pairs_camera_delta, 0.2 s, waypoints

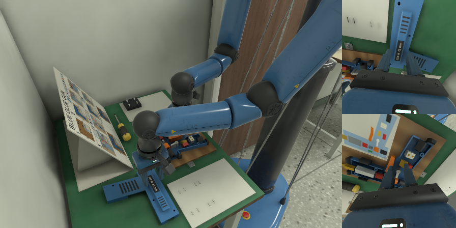R 38 75 850, 1 78 62, 87 30 -39, 28. L -59 203 697, 1 78 62, -88 30 -36, 42. Base. Camera 1432, -1 -78 -62

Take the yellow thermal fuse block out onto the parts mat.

R: position x=+6 y=+6 z=-8 rotation rx=-0.2 ry=-14.9 rz=-11.8 | L: position x=+0 y=+0 z=+0 rotation rx=-0.1 ry=-0.2 rz=+0.1 | base forward=+1 left=+0 turn_left=+0.0
